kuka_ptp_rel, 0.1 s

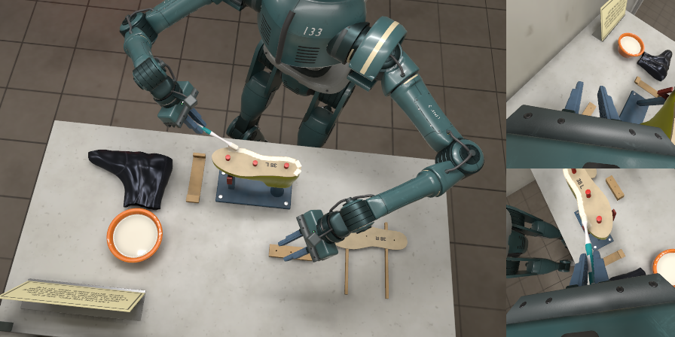R joints 61 32 -44 105 -87 99 -39, 420 -68 282, -12 52 -85, 97 25 1, 12. L joints 70 71 -68 102 -89 51 -8, 551 302 263, 57 -41 -71, -58 -81 1, 28. Torso joints 444. Base. Camera 797 325 1346, -32 -18 -93, -58 81 4

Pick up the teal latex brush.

R: PTP_REL {A1 0.34, A2 0.43, A3 0.08, A4 -1.22, A5 0.23, A6 0.63, A7 -1.32}
R: GRIP(0.0)
